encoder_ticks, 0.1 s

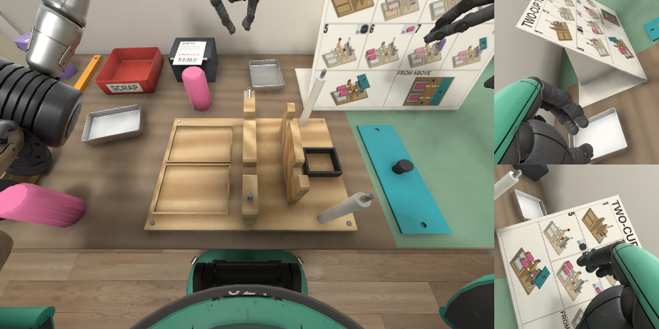R joints 21 59 37 127 85 -85 -25, 470 -349 182, 42 -6 -91, 67 69 26, 96, tips 15 -12 123, 21 106 124, 4 106 125, -13 107 122, -28 104 102. L joints 92 19 -42 68 89 -86 -34, 628 18 164, 0 -19 -98, -23 96 -18, 17, tips 15 -31 125, 24 -63 125, 7 -62 125, -10 -40 66, -21 -39 60. Torso joints 136. Base. Head 0 46. Camera 193 0 331, 48 0 -88, 0 -100 0
2284,2715,2464,3490,3018,1079,1766,96,15,-12,123,21,106,124,4,106,125,-13,107,122,-28,104,102,3096,2260,1566,2817,3064,1073,1660,17,15,-31,125,24,-63,125,7,-62,125,-10,-40,66,-21,-39,60,136,0,0,2048,2048,2569

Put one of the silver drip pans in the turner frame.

2285,2715,2464,3490,3018,1079,1766,96,15,-12,123,21,106,124,4,106,125,-13,107,122,-28,104,102,3073,2212,1552,2705,3087,1127,1537,17,15,-30,125,24,-63,126,7,-62,125,-10,-40,65,-21,-39,60,136,0,0,2048,2048,2569
